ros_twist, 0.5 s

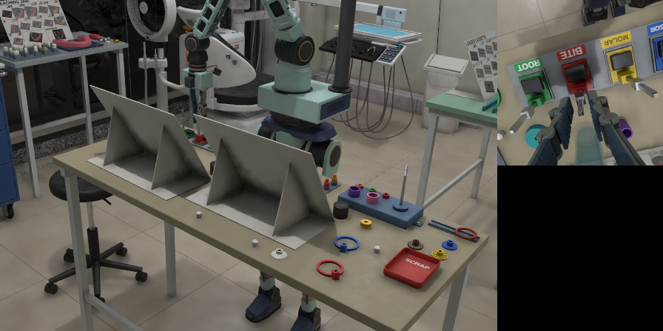R 266 -246 966, 0 0 -100, 2 100 0, 24. Base. Camera 1662 1149 1676, -70 -58 -41, -64 76 3

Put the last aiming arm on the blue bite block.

twist: {linear: {x: 0.055, y: -0.067, z: 0.123}, angular: {x: 0.01, y: 0.01, z: 0.00}}
gripper: {position: 0.026}
cmd_vel: {linear: {x: 0.000, y: 0.000}, angular: {z: 0.000}}
